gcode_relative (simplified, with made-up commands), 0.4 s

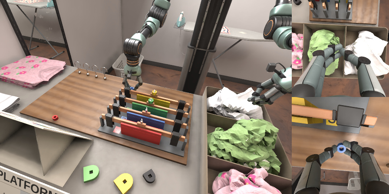R 483 -344 881, 1 0 -100, 18 -98 0, 12, tips 0 -15 145, 12 14 146, -12 15 146. L 587 180 1046, 1 -42 -91, -100 0 0, 0, tips 0 6 144, 12 -3 146, -12 -3 146. Base. Camera 1125 -103 1397, -74 -18 -64, -29 95 6

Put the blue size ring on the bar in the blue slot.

T1 G91 G1 X-4.6 Y67.0 Z54.0 A-0.2 B0.8 C1.8 S0.5
T2 G91 G1 X-0.1 Y0.1 Z0.0
